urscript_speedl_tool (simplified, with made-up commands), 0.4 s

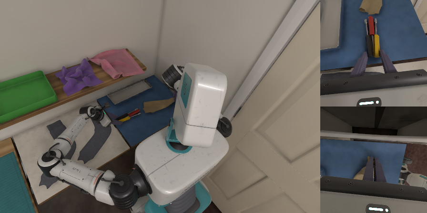R 227 975 870, 4 100 3, 55 1 -84, 4. L -150 997 673, 49 78 39, 62 0 -78, 42. Base. Camera 1020, 9 77 63, 99 -12 0

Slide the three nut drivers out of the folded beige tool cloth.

right: speedl(in_tool([0.000, 0.000, 0.000, 0.00, 0.00, 0.00]), a=5)
right: rq_move(244)
left: speedl(in_tool([0.083, 0.030, -0.048, 0.01, 0.02, -0.01]), a=5)
left: rq_move(165)
set_base([0.000, 0.000, 0.000])
